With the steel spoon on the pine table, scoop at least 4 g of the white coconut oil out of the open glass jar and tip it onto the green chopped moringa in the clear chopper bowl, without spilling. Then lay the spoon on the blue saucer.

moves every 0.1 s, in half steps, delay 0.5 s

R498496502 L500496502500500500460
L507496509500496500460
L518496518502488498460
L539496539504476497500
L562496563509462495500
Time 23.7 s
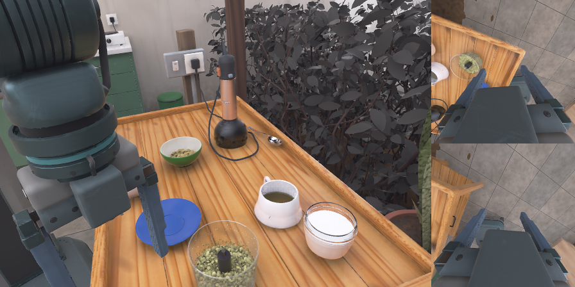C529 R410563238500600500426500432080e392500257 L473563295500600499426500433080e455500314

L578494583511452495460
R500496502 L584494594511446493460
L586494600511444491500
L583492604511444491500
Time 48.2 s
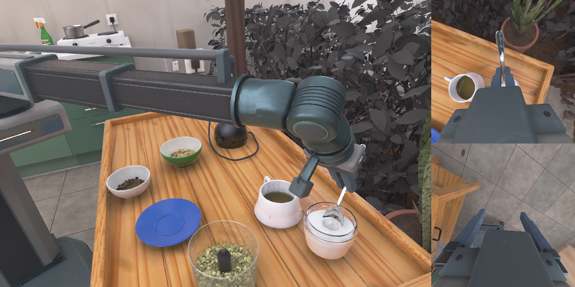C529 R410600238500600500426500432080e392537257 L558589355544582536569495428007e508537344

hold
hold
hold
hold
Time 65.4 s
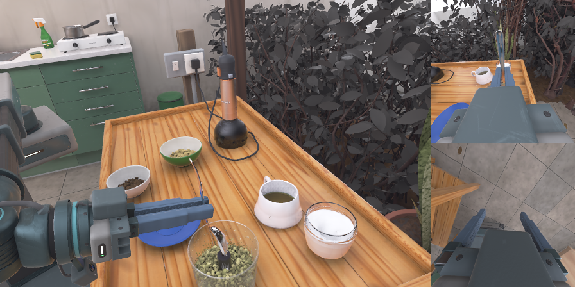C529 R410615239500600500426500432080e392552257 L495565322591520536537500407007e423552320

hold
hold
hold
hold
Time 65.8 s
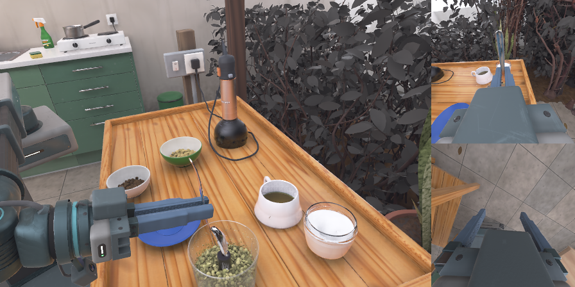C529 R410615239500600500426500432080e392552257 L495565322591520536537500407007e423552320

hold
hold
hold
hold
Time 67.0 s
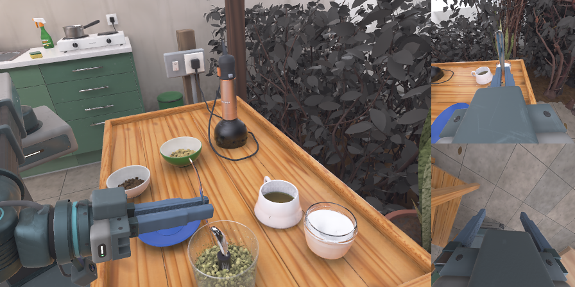C529 R410615239500600500426500432080e392552257 L495565322591520536537500407007e423552320

hold
hold
hold
hold
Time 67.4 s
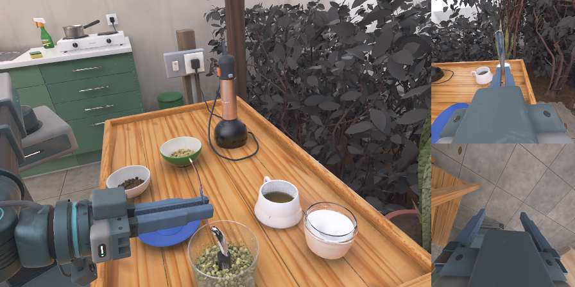C529 R410615239500600500426500432080e392552257 L495565322591520536537500407007e423552320

R498494500 L500494502
R498482500e500486498 L500482502e500486498
R500464502e500470500 L498464502e500470498
R500452502e502458500 L498452502e500458498
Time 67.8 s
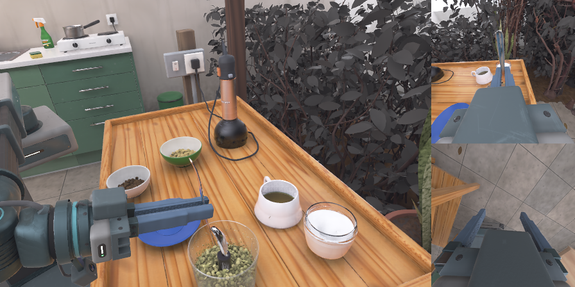C529 R410615239500600500426500432080e392552257 L495565322591520536537500407007e423552320

R500452502e500456500 L498452502e500456498
R498464500e500468498 L500464502e502468498
R498480502e500484500 Le502484498
R500494502e500498500 L500494500
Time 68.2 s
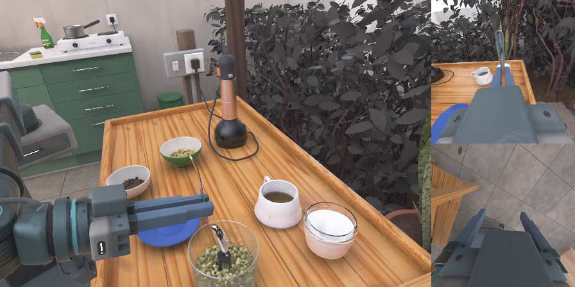C529 R410612238500600500426500432080e392549256 L495562322591520536537500407007e423549320

hold
L498496502
hold
hold
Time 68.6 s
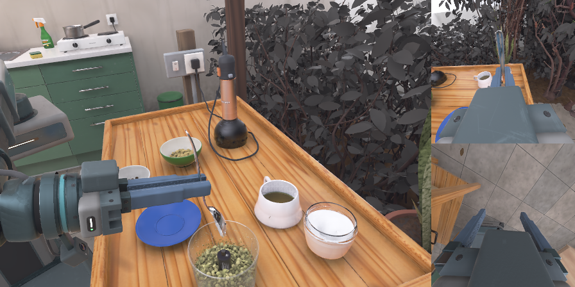C529 R410605238500600500426500432080e392542257 L495555322591520536537500407007e423542320

hold
hold
hold
hold
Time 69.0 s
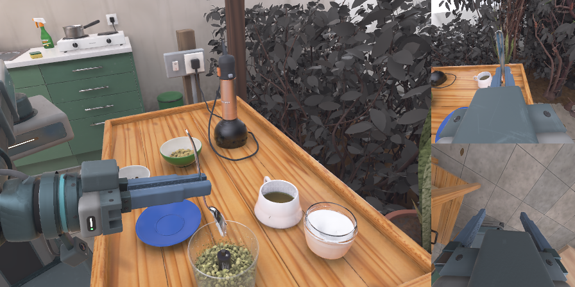C529 R410605239500600500426500432080e392542257 L495555322591520536537500407007e423542320

hold
hold
L492504511499498504500
L483516524501498510500
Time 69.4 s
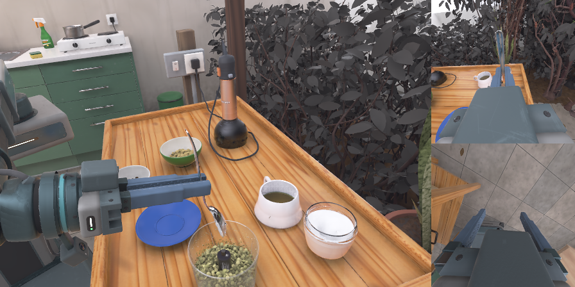C529 R410605239500600500426500432080e392542257 L495555322591520536537500407007e423542320

L470534546499496520500
L459548563500492528500
L452558576501492534500
L449562582501490538500
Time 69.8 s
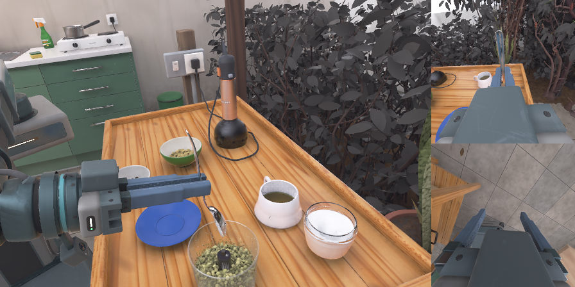C529 R410605238500600500426500432080e392542257 L494556322591521537538500407007e423542320

L448564588501490540500
L450564588502490545500
L453560593508488547500
L458552587512486550500
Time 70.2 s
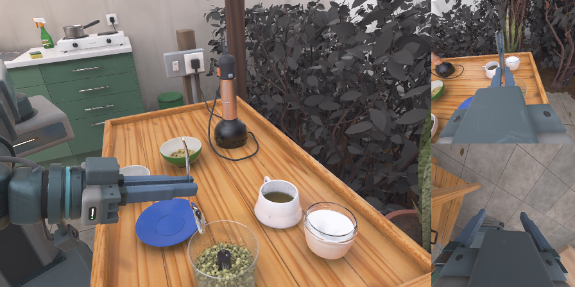C529 R410605239500600500426500432080e392542257 L487564332585534540541507409007e420542327

L475540567516486550500
L495526542518484551500
L512518520518484551500
L519512507513486552500
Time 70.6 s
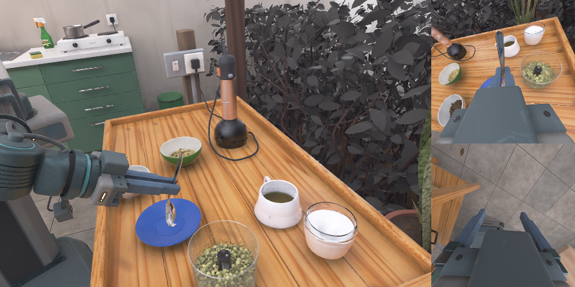C529 R410605239500600500426500432080e392542257 L475580354564560548542525413007e419542343

L518516502505490553500
L516522502493496554500
L512530504479504550500
L507536505468508544500
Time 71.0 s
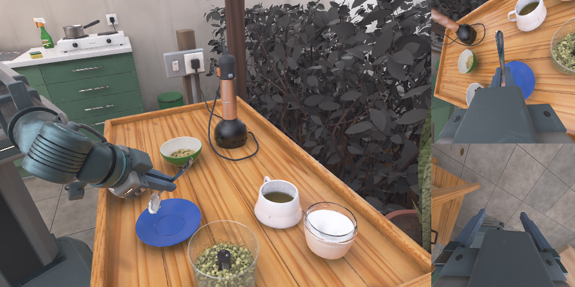C529 R410605238500600500426500432080e392542256 L473587364532572562537550422007e435542343

L503534504461508539500
L504530503457506535500
L502522500453504532500
L500514502452504530500
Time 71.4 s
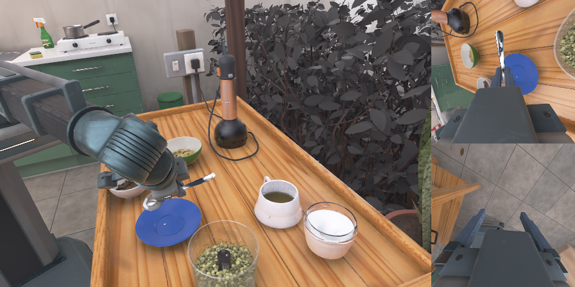C529 R410605239500600500426500432080e392542257 L477593365500580559517558421007e457542343

L500504502454502526500
L500494502459500523500
R498496500 L498490500470498516500
L498490500483498510500
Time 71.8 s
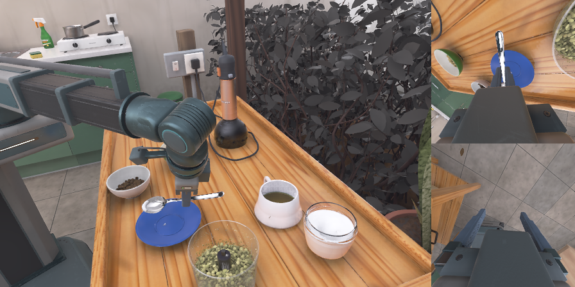C529 R410605239500600500426500432080e392542257 L478600365479592532499533406007e469542358

L498492500492500503500
hold
hold
L500496502
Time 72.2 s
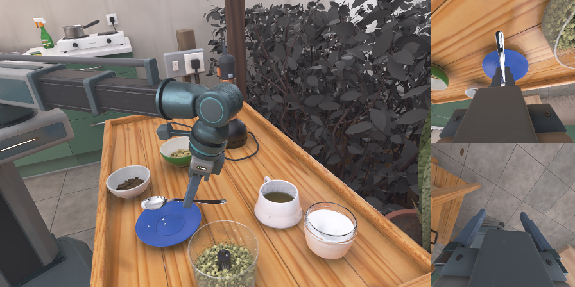C529 R410605239500600500426500432080e392542257 L478601365463593504496503400007e478542373

hold
hold
hold
hold
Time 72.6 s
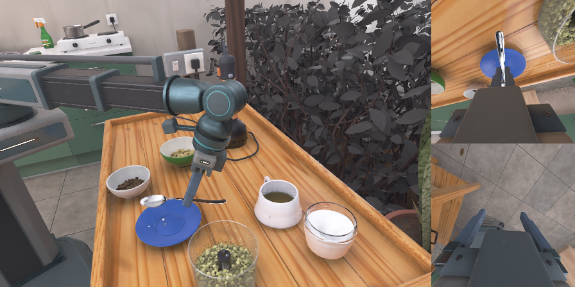C529 R410605238500600500426500432080e392542256 L478600365461592501496499400007e479542375

hold
hold
hold
hold
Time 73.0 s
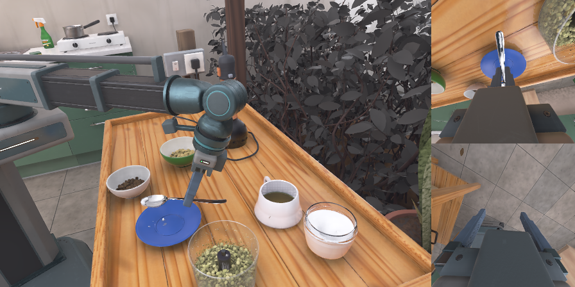C529 R410605238500600500426500432080e392542256 L479600365462592501496499400007e479542375

hold
hold
R498498502 L498498500
R498510502e500514500 L498510500e502514498
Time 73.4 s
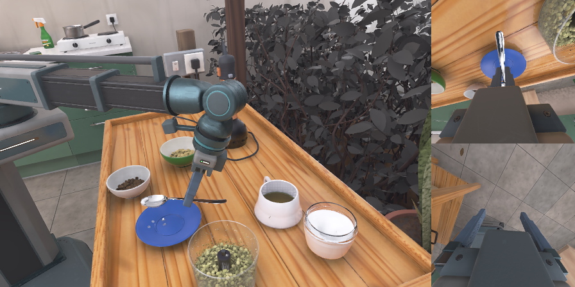C529 R410605238500600500426500432080e392542256 L479600365462592501496499400007e479542375

R500528500e500530500 L498528502e500530498
R500544500e502542498 L498542502e500542500
R498548500e500546500 L498546500e498546500
R498544502e500544500 L498542500e502544498
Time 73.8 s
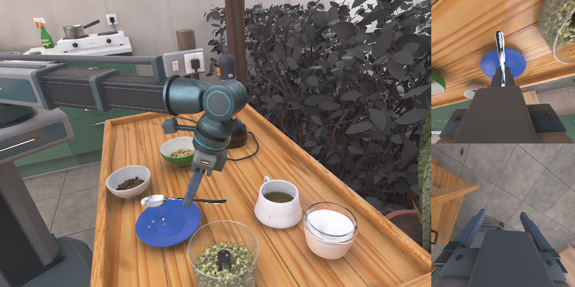C529 R410605239500600500426500432080e392542257 L479600365462592501496499400007e479542375

R498534502e500538500 L498532500e504538499
L500514502e504518499
hold
hold
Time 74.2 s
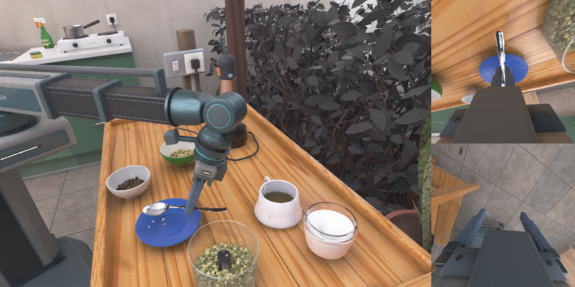C529 R410613238500600500426500432080e392550256 L478609365462593501496499400007e479550375

R500496500
L498496500
hold
hold
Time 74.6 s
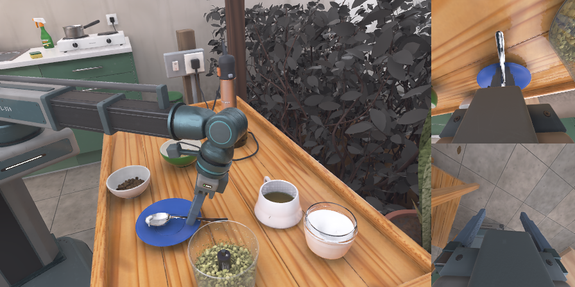C529 R410618239500600500426500432080e392555257 L479613365462592501496499400007e479555375

hold
hold
hold
hold
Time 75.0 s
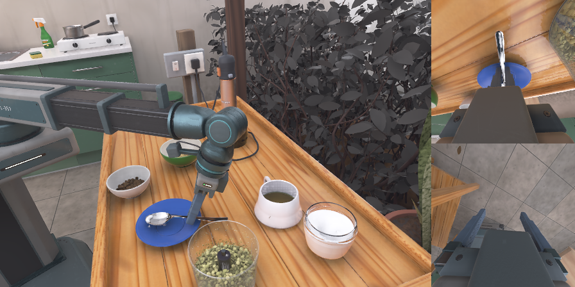C529 R410618238500600500426500432080e392555256 L479613365462592501496499400007e479555375

L498496502500500500523
hold
hold
hold
